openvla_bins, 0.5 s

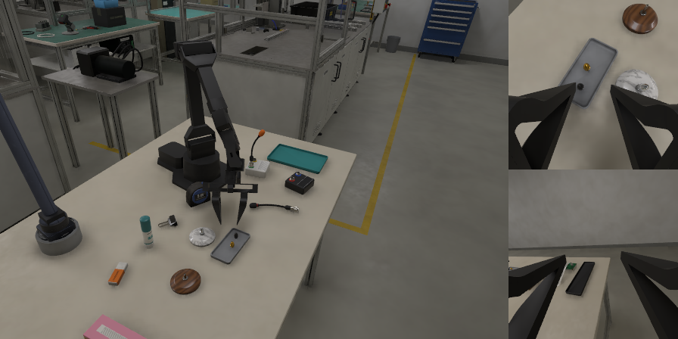R -607 294 225, 98 20 -5, -16 61 -77, 66. L -68 139 913, -4 100 -5, -100 -4 0, 42. Camera 667, 5 -84 -54

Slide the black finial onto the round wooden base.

128 128 128 128 128 128 255 131 133 130 128 126 128 157
